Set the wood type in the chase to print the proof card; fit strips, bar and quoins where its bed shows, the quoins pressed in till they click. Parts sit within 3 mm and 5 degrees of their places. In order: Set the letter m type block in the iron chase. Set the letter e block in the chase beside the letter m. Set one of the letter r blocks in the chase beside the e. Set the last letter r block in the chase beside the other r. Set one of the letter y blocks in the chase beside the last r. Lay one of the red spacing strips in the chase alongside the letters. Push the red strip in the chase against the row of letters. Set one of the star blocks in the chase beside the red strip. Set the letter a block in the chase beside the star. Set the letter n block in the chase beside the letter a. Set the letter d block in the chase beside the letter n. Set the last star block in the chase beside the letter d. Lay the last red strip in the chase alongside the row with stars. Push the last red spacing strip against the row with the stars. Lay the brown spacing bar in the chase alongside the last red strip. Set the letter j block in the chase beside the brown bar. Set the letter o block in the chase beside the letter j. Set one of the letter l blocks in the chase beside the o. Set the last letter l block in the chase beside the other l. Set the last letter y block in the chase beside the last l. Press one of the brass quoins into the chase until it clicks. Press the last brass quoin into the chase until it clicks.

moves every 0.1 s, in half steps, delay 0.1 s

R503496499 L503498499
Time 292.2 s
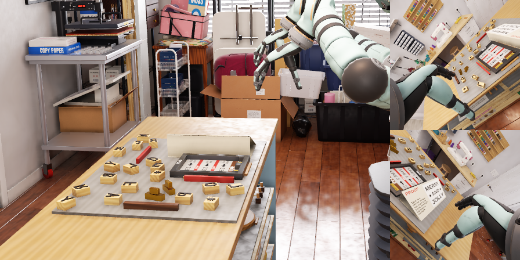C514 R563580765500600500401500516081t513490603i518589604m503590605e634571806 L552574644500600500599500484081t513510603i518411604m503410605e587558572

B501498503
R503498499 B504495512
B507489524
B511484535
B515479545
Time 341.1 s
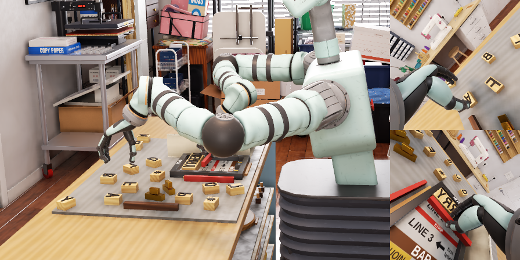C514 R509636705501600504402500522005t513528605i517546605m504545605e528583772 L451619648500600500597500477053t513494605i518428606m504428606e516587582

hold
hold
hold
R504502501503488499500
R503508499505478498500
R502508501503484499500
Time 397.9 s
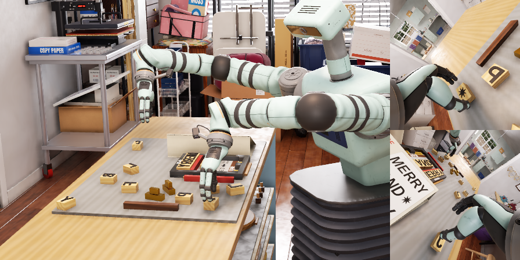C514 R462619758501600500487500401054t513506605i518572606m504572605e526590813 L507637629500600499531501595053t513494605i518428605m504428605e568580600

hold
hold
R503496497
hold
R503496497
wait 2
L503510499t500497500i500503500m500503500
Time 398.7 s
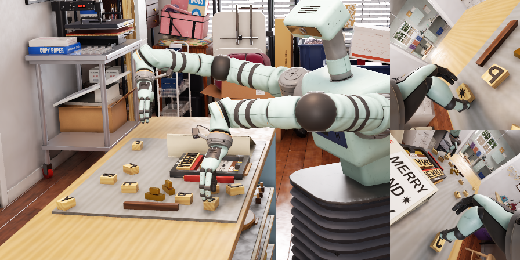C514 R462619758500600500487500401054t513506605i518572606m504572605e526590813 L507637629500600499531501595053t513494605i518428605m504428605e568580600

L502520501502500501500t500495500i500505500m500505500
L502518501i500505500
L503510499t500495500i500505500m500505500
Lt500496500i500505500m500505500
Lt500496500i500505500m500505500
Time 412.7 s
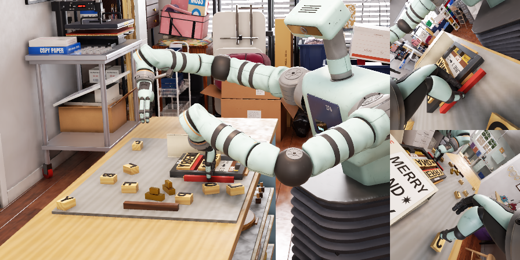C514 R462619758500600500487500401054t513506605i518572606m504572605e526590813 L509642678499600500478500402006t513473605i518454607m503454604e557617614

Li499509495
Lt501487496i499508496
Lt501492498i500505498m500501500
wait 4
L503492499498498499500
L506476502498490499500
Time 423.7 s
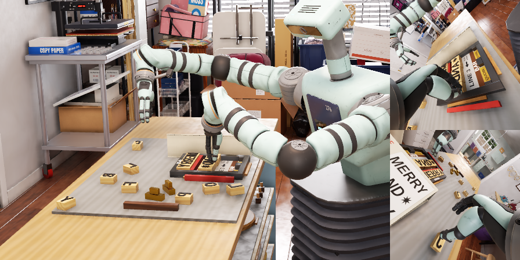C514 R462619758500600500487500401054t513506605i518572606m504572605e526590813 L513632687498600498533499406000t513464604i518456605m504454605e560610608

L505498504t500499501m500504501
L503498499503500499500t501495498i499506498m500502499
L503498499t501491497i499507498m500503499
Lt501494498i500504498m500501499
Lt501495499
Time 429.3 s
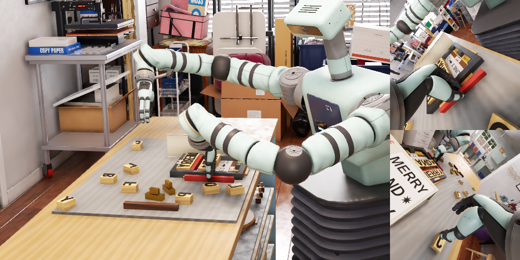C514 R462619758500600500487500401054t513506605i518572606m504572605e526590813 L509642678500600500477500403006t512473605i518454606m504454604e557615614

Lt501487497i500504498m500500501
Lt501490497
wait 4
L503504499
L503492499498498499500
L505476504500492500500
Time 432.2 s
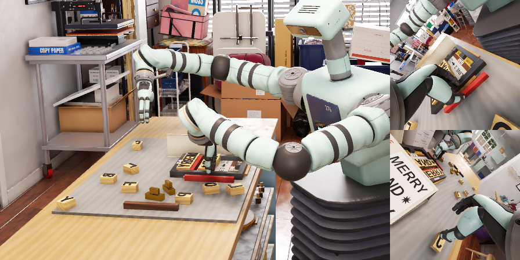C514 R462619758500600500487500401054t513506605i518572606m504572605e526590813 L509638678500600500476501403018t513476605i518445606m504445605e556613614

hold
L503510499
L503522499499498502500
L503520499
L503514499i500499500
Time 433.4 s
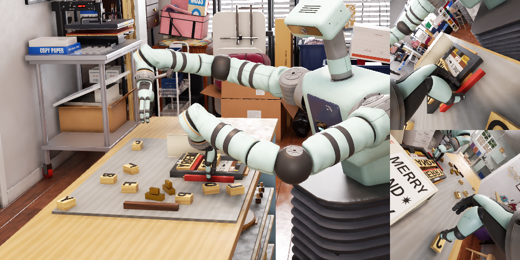C514 R462619758500600500487500401054t513506605i518572606m504572605e526590813 L509641677499600501476501403013t513474605i518447605m503451604e557615613

Lt500494499i500505500m500502501
Lt500499499i500506499m500497501
Li500507500
hold
Lt501493498i500502498m500499501
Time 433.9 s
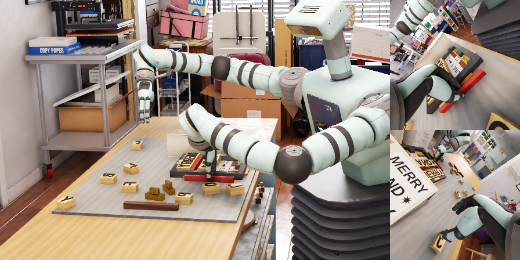C514 R462619758500600500487500401054t513506605i518572606m504572605e526590813 L509642678499600501476500403007t513473605i518453607m504454604e557615614

Lt501488497i499504497m500500501
Li499504497
hold
Lt501492498
Li500504498
hold
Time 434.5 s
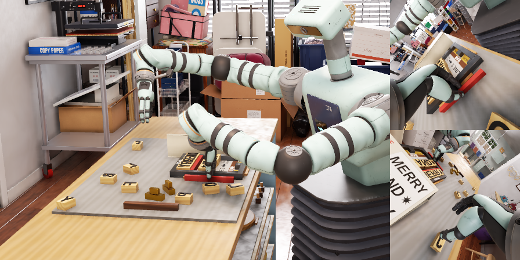C514 R462619758500600500487500401054t513506605i518572606m504572605e526590813 L509642678499600500476500403005t513471605i518454605m504454604e557615614

L501504498
L503492499500498500500
L505476504500490500500
L512460518500466500500t500494498m500502499
L520454531499440502500t500496499m500501500
L528470545499414502500t500496499i500502500m500501500e516488474
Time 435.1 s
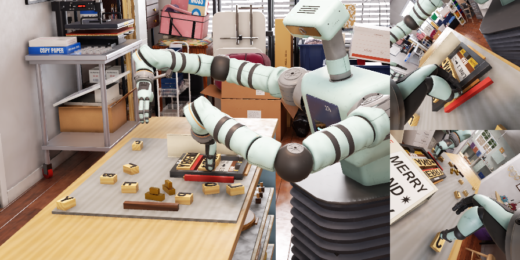C514 R462619758501600500487500401054t513506605i518572606m504572605e526590813 L510635682499600500502500400000t513465603i518456604m504454604e559612610

L526488542499418502500t500500501i500500501m500503501e511492483
L515496521501458503500t500499502i500501502e502496494
Lt500499501i500503501m500503501
Lt500497499i500503499m500501500
Lt501491497i499507498m500504499
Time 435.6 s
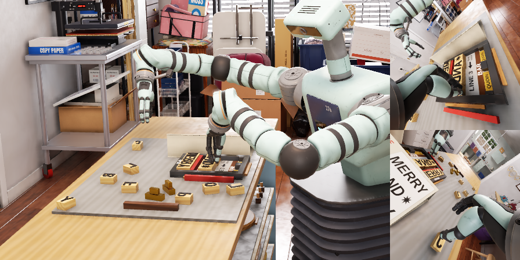C514 R462619758501600500487500401054t513506605i518572606m504572605e526590813 L513634687498600499538500408000t513465605i518457606m504457606e560610607

Lt501493498i499504498m500503499
L503496497500502500500t501496499i500503499m500502499
L500496494500512500500t500501500i500499500m500497500
L496498488500524500500t501507500i500491500m500490500
L490502477501542498500t501510499i500488500m500487500
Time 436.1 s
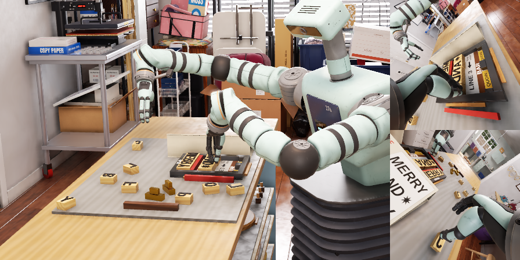C514 R462619758500600500487500401054t513506605i518572606m504572605e526590813 L513634686498600499529499404000t512467605i518456606m504455605e560611608

L488506470501556498500i500489499
L487512467501560498500t500506500
L487516472501554498500i500497500
L491514479501540498500
L497508486500526500500
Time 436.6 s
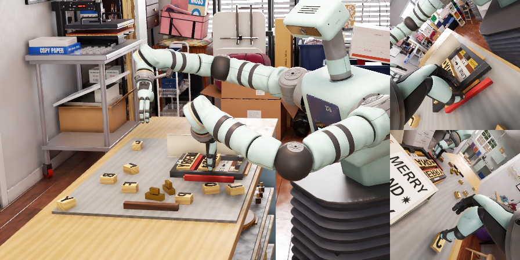C514 R462619758500600500487500401054t513506605i518572606m504572605e526590813 L509637679500600501481501402018t513476605i518445605m504445605e557612613

hold
L503498497
hold
hold
L501512498
L501524498
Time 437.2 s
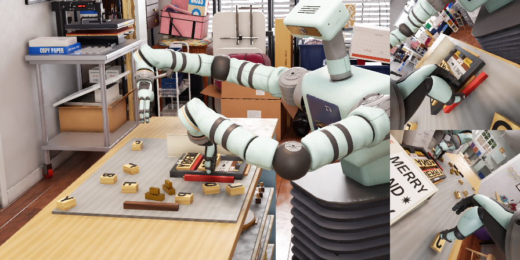C514 R462619758500600500487500401054t513506605i518572606m504572605e526590813 L509638678500600500476500403018t513476605i518445605m504445605e557613613

L501520498
L503514499
L503510499498500499500m500496502
L502508501i500498501m500495503
L502508501m500494504
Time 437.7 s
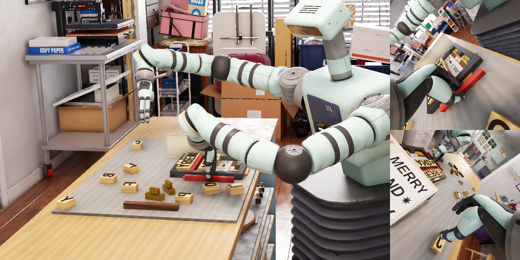C514 R462619758500600500487500401054t513506605i518572606m504572605e526590813 L509641678500600501476501403015t513476605i518447605m504450603e557615614

Li500497501m500492504
Lt500496500i500501500m500496503
Lt500494500i500505500m500501502
hold
Lt500495500i500505500m500501502
Lt500499500i500505500m500496502
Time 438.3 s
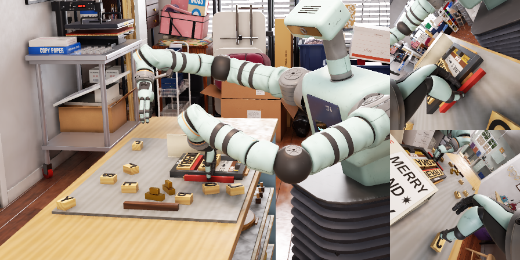C514 R462619758500600500487500401054t513506605i518572606m504572605e526590813 L509642678500600501476501403007t513472605i518452605m504454604e557615614

Lt500500499i500505500
Lt500495498i500502499m500498501
Lt501489497i500504498m500500501
Lt501488497i500504498
hold
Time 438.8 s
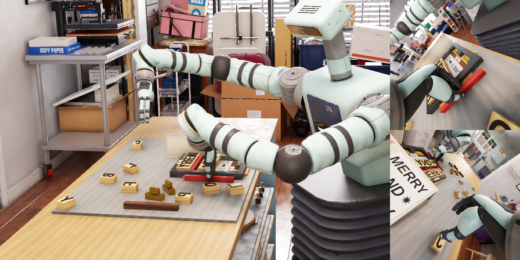C514 R462619758500600500487500401054t513506605i518572606m504572605e526590813 L509642678500600501476501403005t513471605i518453606m504454604e557615614

Lt500492498
hold
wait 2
L503504499
L503492499498498499500
L505476504498492499500
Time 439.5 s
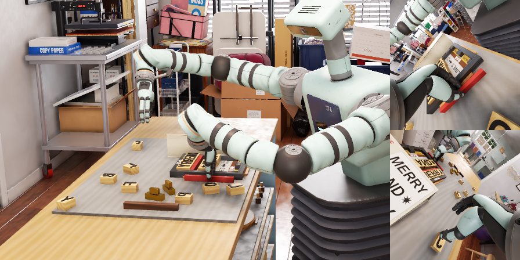C514 R462619758500600500487500401054t513506605i518572606m504572605e526590813 L509641678500600500476500403005t513471605i518453606m504453604e557614614

L512460518499466502500t501493498m500502499
L522454532499438502500t501495498i500502499m500501499
L530468544499414504500t501495499i499503499e517488472
L526486542501420503500t500500501i500502501m500503501
L515496523504458501500t500500502
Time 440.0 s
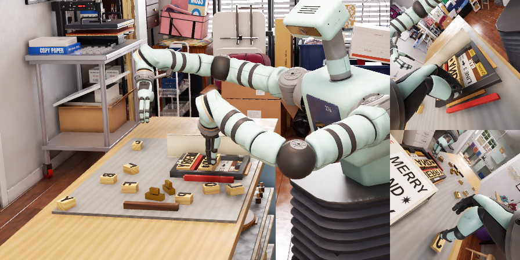C514 R462619758500600500487500401054t513506605i518572606m504572605e526590813 L513634686498600498527498404000t513464603i518456605m504454604e560610608

Lt500499501i500503500
Lt500496499i500505498m500500499
Lt501490496i499508497m500503498
Lt501493497i499505498m500502499
L505496498502496501500t501497499i499502499m500500501
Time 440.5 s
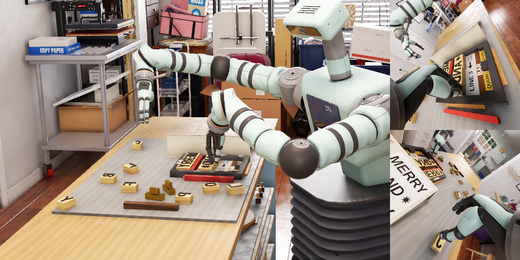C514 R462619758501600500487500401054t513506605i518572606m504572605e526590813 L513634687499600499537500407000t512464604i518458605m504457604e560610607

L505496493506482502500t501507501i500493501m499491502
L506498485510464506500t501521501i501479501m499480501
L509500476517438511500t501528500i501475500m500477500
L513502471521416517500i500478499m500481499e543522461
L518506470520408521500m500487499e531530476
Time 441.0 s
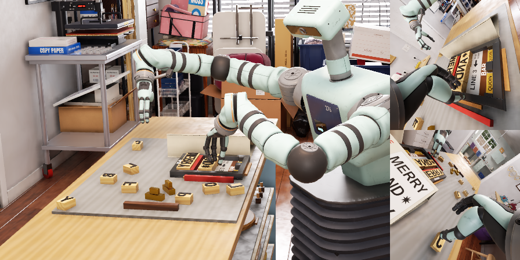C514 R462619758501600500487500401054t513506605i518572606m504572605e526590813 L514634684491599507568511427035t513485605i518437606m503437606e568612599

L515506473517416524500e512532496
L509504482512438520500m500497500e499526508
L506500490506460513500i500499500
L504498495502480505500
hold
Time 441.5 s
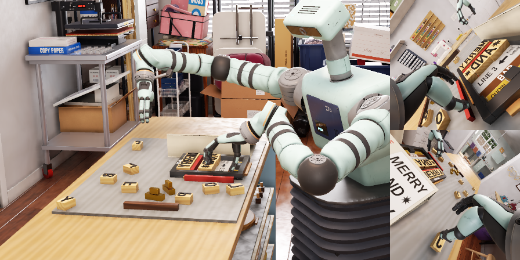C514 R462619758501600500487500401054t513506605i518572606m504572605e526590813 L516635679470595507593531479053t513493604i518428605m503428605e569618600

hold
L502510501
L500522500497502501500
L501522498
L503518499500500500500
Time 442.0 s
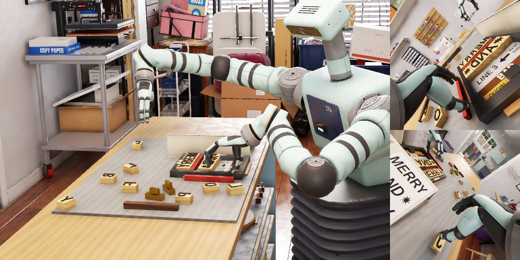C514 R462619758501600500487500401054t513506605i518572606m504572605e526590813 L516638679470595506593531479053t513493604i518428605m503428605e569620600

L503510497
L502502494
L500500489
L498498484
L495496479
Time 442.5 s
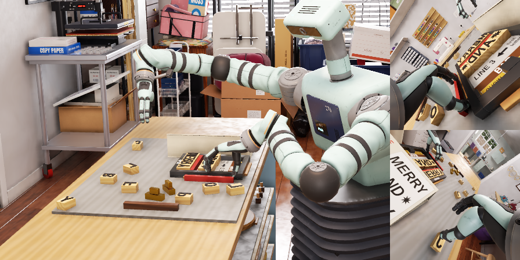C514 R462619758500600500487500401054t513506605i518572606m504572605e526590813 L516641677470595506593531479053t513493604i518428605m503428605e571621599

L495496474
L495498474
L496498477
L499498487
L500496494
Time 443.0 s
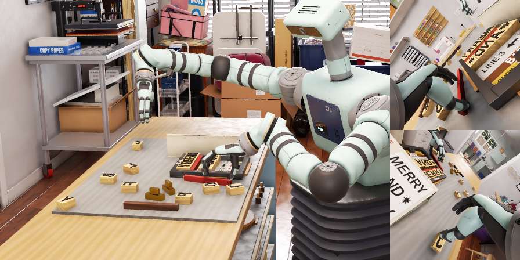C514 R462619758500600500487500401054t513506605i518572606m504572605e526590813 L514641671470595506593531479053t513493604i518428605m503428605e576620595

L502492501
L504488506
L504474506
L504462501
L504472501
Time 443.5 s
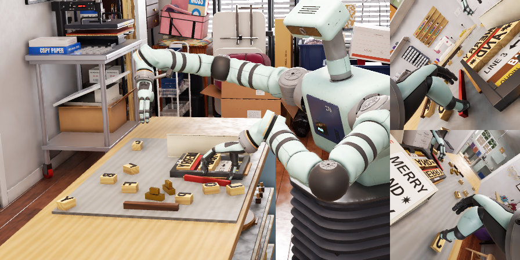C514 R462619758501600500487500401054t513506605i518572606m504572605e526590813 L514637672470595506593531479053t513493604i518428605m503428605e574617595

hold
L503496499
hold
L503496499500498500500t500496500i500502500m500503500
L500492500501488498500t500491500i500508500m500508500
L497488503500474494500t500487500i500511500m500512500
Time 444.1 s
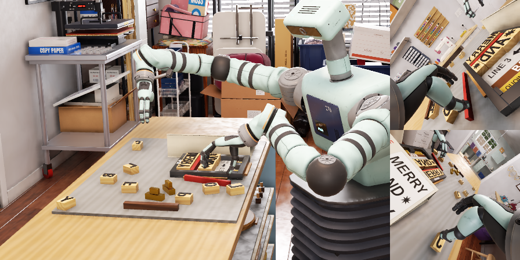C514 R462619758500600500487500401054t513506605i518572606m504572605e526590813 L514635672470595506593531481050t513492604i518429606m503429605e572616596

L490492505499446485500i500511500m500511500
L484494507502420479500t500497500i500502500m500501500e418438580
L481494510504406478500i500502500m500501500e418402588
L479494509506402479500i500502500m500501500e436356593
L481500504510402480500t500495499i500506499m500504499e461336594
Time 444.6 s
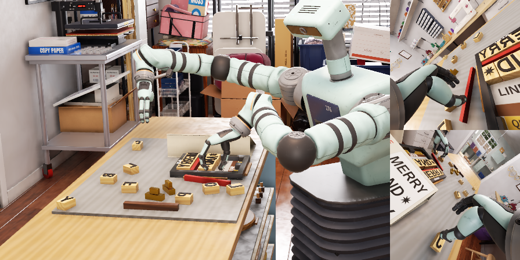C514 R462619758501600500487500401054t513506605i518572606m504572605e526590813 L510635674487599494589514543031t513482604i518439606m503439605e553593616

L486504499513408484500t500498500i500502500m500502500e486346597
L490510498512434492500t500498500i500502500e499392581
L493512497508462497500t500494499i500504499m500502500e502440556
L497508497505484498500t500499500i500501500m500501500e500478528
Li500498500
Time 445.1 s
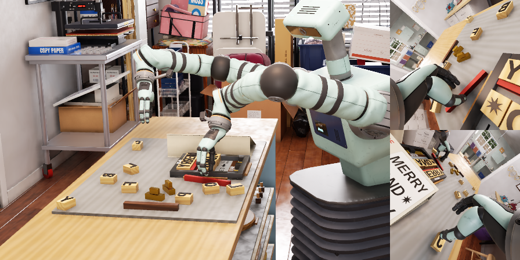C514 R462619758500600500487500401054t513506605i518572606m504572605e526590813 L506638674500600499548501588021t513478604i518445605m503442605e552567634

L504498500500500500500
hold
L503498499t500499500i500503500m500502500
L503510499t500496500i500504500m500505500
L501522498i500505500
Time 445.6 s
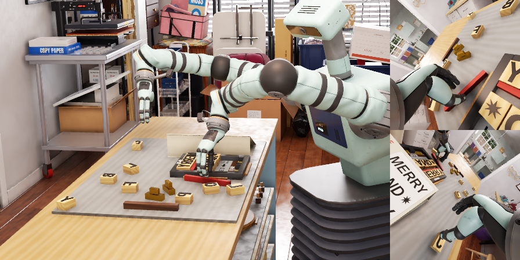C514 R462619758501600500487500401054t513506605i518572606m504572605e526590813 L506638674500600500547500588022t513478604i518444605m503443605e552568634

L501520498t500496500i500505500m500505500
L503512499t500497500i500505500m500505500e496508505
Lt500497500i500505500m500505500
Lt500497500i500505500m500505500
Lt499497500i500505500m500505500
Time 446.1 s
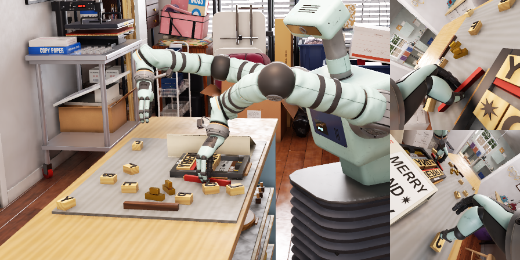C514 R462619758500600500487500401054t513506605i518572606m504572605e526590813 L506643674500600500547500588009t513473604i518451605m503451605e551569635

Lt499501500m500503500
Lt500496499i500503499m500501499
Lt501490497i499505497m500502498
Lt502485495i499507497m500503498
L503494499i499507497
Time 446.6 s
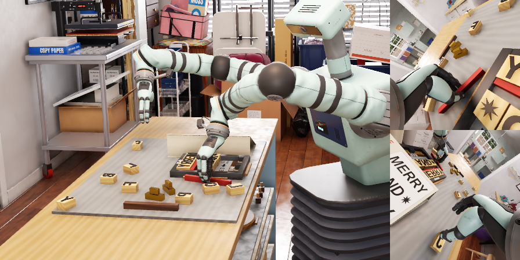C514 R462619758501600500487500401054t513506605i518572606m504572605e526590813 L506643674500600500547500588006t513472604i518454605m503453605e551569635

L503482499i500508497m501504498
L504468501499504502500t501488496
L511450511499516502500
L518442524500534500500
L527460547499560497500
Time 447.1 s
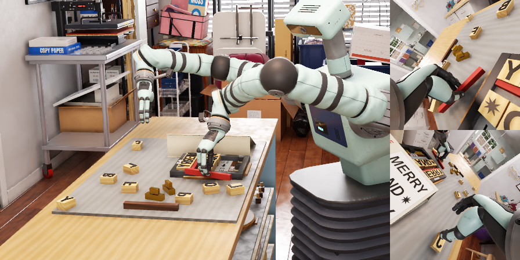C514 R462619758501600500487500401054t513506605i518572606m504572605e526590813 L507635676500600500555501584005t513471604i519453605m504453605e554564633

L535484563497582497500e494530472
L540494569499592497500e492548467
L539498571499594497500e488558470
L539502571498592499500e486568475
L537508566498586499500
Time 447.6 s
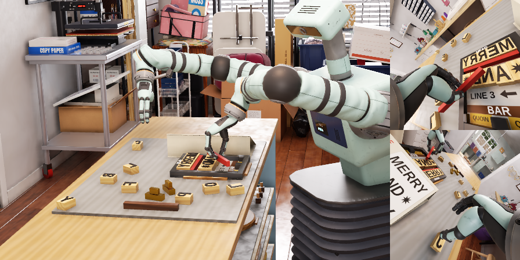C514 R462619758501600500487500401054t513506605i518572606m504572605e526590813 L516632693501600496598500519005t513471604i519453605m504453605e552575627

L529514546500562500500
L518520526502536501500
L508514512502516501500
hold
hold
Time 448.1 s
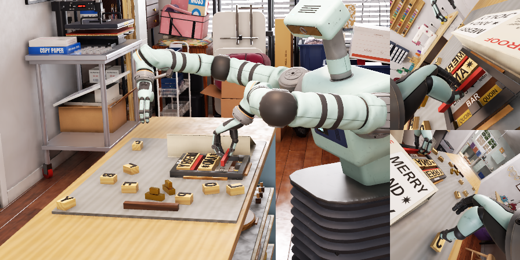C514 R462619758501600500487500401054t513506605i518572606m504572605e526590813 L521635703499600496598501479005t513471604i519453605m504453605e550584625

hold
L503504499497500501500
L501510498495500502500
L501510498495500502500
L503506499
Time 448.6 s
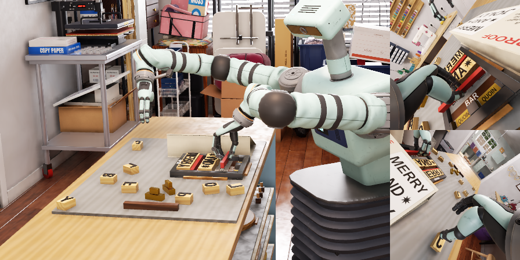C514 R462619758501600500487500401054t513506605i518572606m504572605e526590813 L521638702497600493598501478005t513471604i519453605m504453605e550584626

L504504501
L503504503502500501500
L504504501504500500500
L503506497507498498500
L504508495507498498500
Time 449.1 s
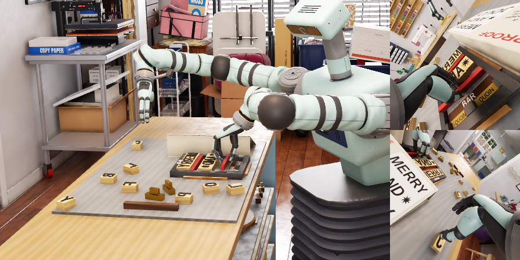C514 R462619758500600500487500401054t513506605i518572606m504572605e526590813 L521640703498600496598501479005t513471604i519453605m504453605e550586625

L504508495504500500500
L503506497t502488496i498509496m500505498
L504502500503500499500
L504500500
hold
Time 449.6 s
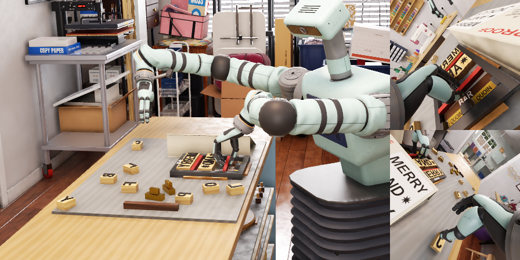C514 R462619758500600500487500401054t513506605i518572606m504572605e526590813 L521642703499600498598501479005t514471604i517453605m504454605e550589624

hold
hold
Lt501494498i500504498m500502499
L503498499t500499500i501500500m500501500
Lt500501500i500499500m500499500
L503496499t500501500i500499500m500498500
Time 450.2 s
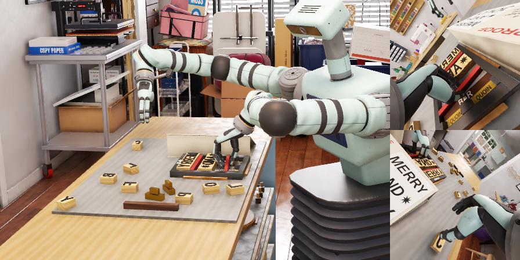C514 R462619758500600500487500401054t513506605i518572606m504572605e526590813 L521642703499600498598501479007t514473604i517452605m504453605e550589624

L503484499500502500500t500502500i499498500m500497500
L503470499500508500500t500503500i499497500m500497500
L505464498500526500500t500509500i500490500m500489500
L508466497500548500500t499514500i501485500m500485500
L510478495500572500500t499511500i501487500m500486500
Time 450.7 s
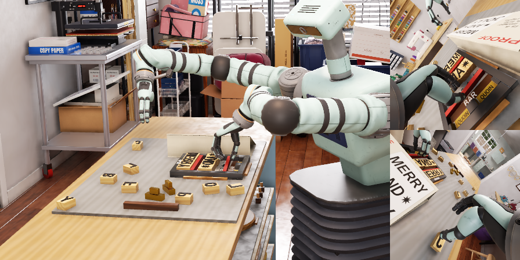C514 R462619758500600500487500401054t513506605i518572606m504572605e526590813 L522635703499600498592501460026t513481604i517442605m504442605e552588619

L513492494501590498500t499506500
L511498494501600498500e519564462
L510498495503604499500e509562482
L512498496503604499500e499550504
L512500496500602500500e489540524
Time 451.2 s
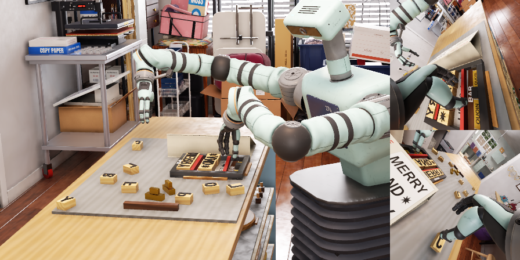C514 R462619758501600500487500401054t513506605i518572606m504572605e526590813 L525635701499600500523500403040t513487604i517435605m504434605e556602612

L511512498500594500500
L511526498500582500500
L510530497500556500500
L505526498500528500500
L500516500500512500500
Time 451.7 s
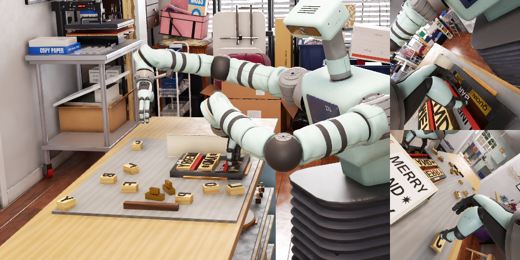C514 R462619758501600500487500401054t513506605i518572606m504572605e526590813 L526641701500600501461501408040t513487604i517435605m504434605e552610620

L492506499
L484500502
L479498505
L474496505
L474496505
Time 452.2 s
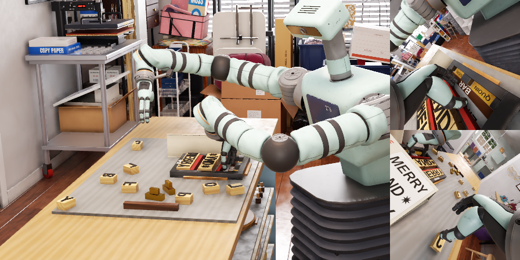C514 R462619758500600500487500401054t513506605i518572606m504572605e526590813 L521642702500600501459501409040t513487604i517435605m504434605e551610623

L477496504
L477496504
L484498502
L493498502
hold
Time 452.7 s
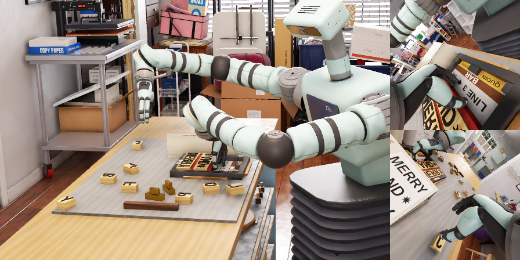C514 R462619758500600500487500401054t513506605i518572606m504572605e526590813 L516642703500600500460500408039t514487604i517435605m504434605e549610627

hold
L505496498
L510496497t497501500
hold
L505498498t499500500
Lt501500500
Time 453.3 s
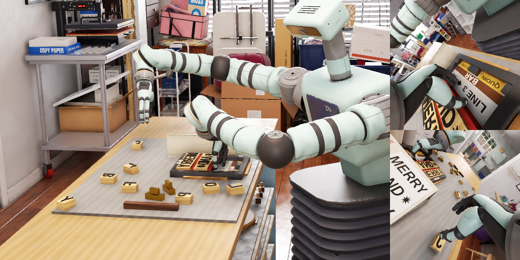C514 R462619758501600500487500401054t513506605i518572606m504572605e526590813 L517642703500600500460500408040t512487604i517435605m504434605e549610627

Lt501500500
L503494499t501497500i500502500m500503500
L501482496500496500500t500498500i500501500m500501500
L500468494500492500500t500493500i500504500m500502500
L495458485500482500500t500499500i500501500
L489456474500468500500t500495500i500503500m500502500
